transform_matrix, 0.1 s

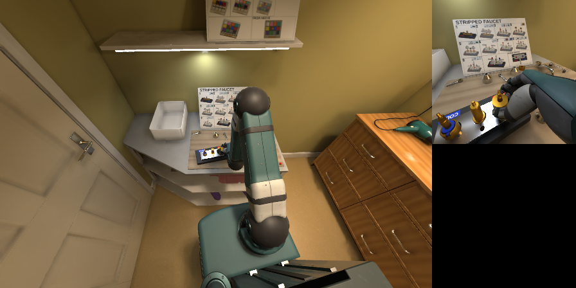R 541 12 72, 49 48 -72, 71 -71 1, 29, tips 15 24 124, 25 68 126, 7 68 125. Base. Head -12 52. Camera 15 156 821, 61 -13 -78, -21 -98 0
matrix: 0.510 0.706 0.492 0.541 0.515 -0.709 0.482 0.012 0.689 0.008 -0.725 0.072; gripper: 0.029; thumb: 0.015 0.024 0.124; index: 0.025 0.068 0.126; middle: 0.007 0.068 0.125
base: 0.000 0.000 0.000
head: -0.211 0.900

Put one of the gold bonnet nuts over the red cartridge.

matrix: 0.462 0.857 0.229 0.541 0.781 -0.515 0.353 0.014 0.421 0.016 -0.907 0.072; gripper: 0.031; thumb: 0.014 0.022 0.124; index: 0.025 0.070 0.126; middle: 0.007 0.070 0.126
